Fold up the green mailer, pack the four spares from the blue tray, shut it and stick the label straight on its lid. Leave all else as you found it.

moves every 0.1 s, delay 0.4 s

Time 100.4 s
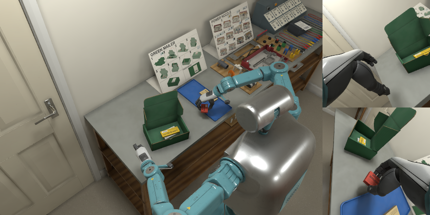C550 R563810504501600500402501520035t516523624i521573625m504573625e653752523 L478789414494591540553537424085t515503624i521404625m504403625e510724312

R459496461500528500500e416505467
R450497463500525500500e421503457
R444499475500523500500e434498454
R440500492500520500500e449496457
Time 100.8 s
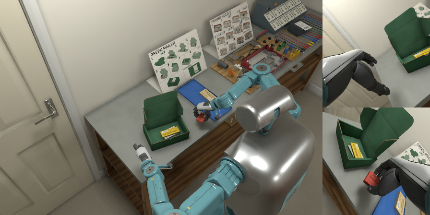C550 R553806483500600500422500563035t516523624i521573625m504573625e621755518 L478789414493591540553537424085t515503624i521404625m504403625e510724312

R443502508500516500500e464497464
R449503517500511501500
R462515516500506501500
R476532510
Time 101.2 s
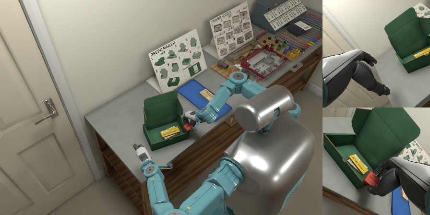C550 R532805471501600500450501586035t516523624i521573625m504573625e593755500 L478789414493591540553537424085t515503624i521404625m504403625e510724312

R488538505
R495532504e500523494
R498522503e502519497
R500515502t500514497i500491498
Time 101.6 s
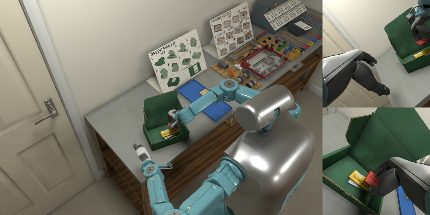C550 R513810476501600499463501593035t516523624i521573625m504573625e585758489 L478789414493591540553537424085t515503624i521404625m504403625e510724312

R500508501501500501500t500507499i500496499m500497499
Rt500499500i500501500m500501500
R500501500
Rt500499500i500502500m500502500
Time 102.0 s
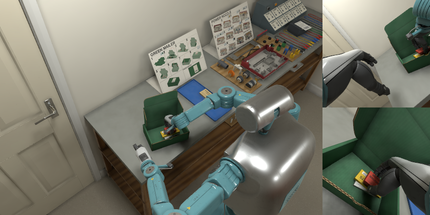C550 R511822477501600499463501593035t516523624i521573625m504573625e585765488 L478789414494591540553537424085t515503624i521404625m504403625e510724312

Rt500498500i500502500m500502500
Rt500497500i500503500m500503500
hold
Rt500497500i500501500
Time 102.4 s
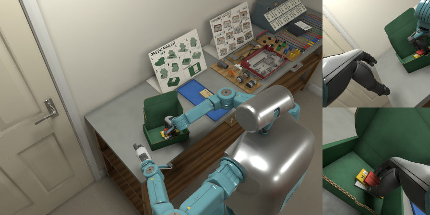C550 R511823477500600500463500593038t515521624i521574625m504574625e585765487 L478789414494591540553537424085t515503624i521404625m504403625e510724312

hold
hold
hold
R500493500t500497500i500503500m500503500
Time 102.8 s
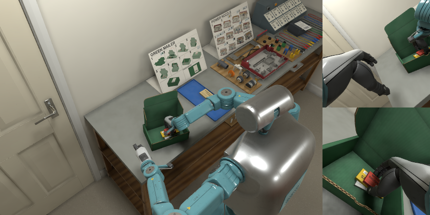C550 R511823477500600500463500593045t515517624i521577625m504577626e585765487 L478789414494591540553537424085t515503624i521404625m504403625e510724312

R501485499
R506471496500498500500
R512462491500496500500t500498500i500502500
R518469487500494500500t500496500i500503500m501503499
R522482485500494499500t500497500i500502500m501502499
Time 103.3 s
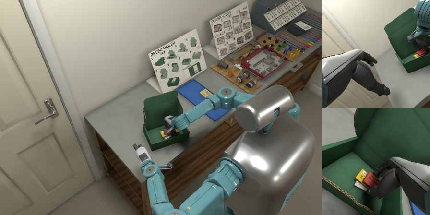C550 R511820477500600500463500593049t515515624i521579625m504579626e585764488 L478789414494591540553537424085t515503624i521404625m504403625e510724312

R524491485500494499500t500495500i500505500m500505500e509495512
R526494486500494500500t500498500i500502500m500502500e509495512
R528496490499493500500t500494500i500506500m500505500e512492515
R530498496499492499500t500498500i500502500m500502500e515490518
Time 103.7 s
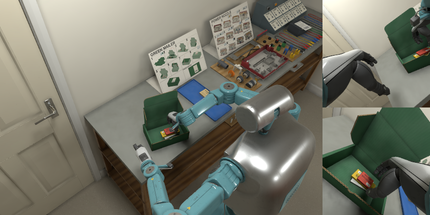C550 R518808472500600500456499590055t515512624i521582625m504582625e588760494 L478789414494591540553537424085t515503624i521404625m504403625e510724312

R535499506500490499500t500495500i500504500m500504500e525489526
R541500516500487499500e538492534
R546500526500483499500
R549500533499479499500
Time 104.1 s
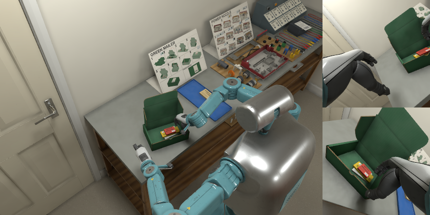C550 R530806468499600500447499585064t515507624i521586625m504586625e593756500 L478789414494591540553537424085t515503624i521404625m504403625e510724312

R545500536499476499500
R538501538500473499500e582491525
R532502541500470499500e583489515
R529501544500467499500e579489505
